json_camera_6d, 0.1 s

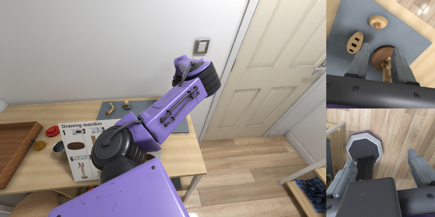R 481 361 141, 0 69 73, 47 64 -61, 94. L 99 -82 853, 0 70 71, 41 65 -64, 39. Base. Head 62 47. Camera 722, 0 -69 -73
{"right": {"position": [0.481, 0.361, 0.141], "rotation": [0.883, -0.342, 0.322, 0.470, 0.641, -0.607], "gripper": 0.094}, "left": {"position": [0.099, -0.082, 0.853], "rotation": [0.911, -0.292, 0.291, 0.412, 0.647, -0.641], "gripper": 0.039}, "base": [0.000, 0.000, 0.000], "head": [1.082, 0.813]}

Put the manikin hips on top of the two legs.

{"right": {"position": [0.481, 0.360, 0.142], "rotation": [0.883, -0.342, 0.322, 0.470, 0.641, -0.607], "gripper": 0.094}, "left": {"position": [0.112, -0.059, 0.896], "rotation": [0.897, -0.320, 0.307, 0.443, 0.648, -0.620], "gripper": 0.039}, "base": [0.000, 0.000, 0.000], "head": [1.081, 0.812]}
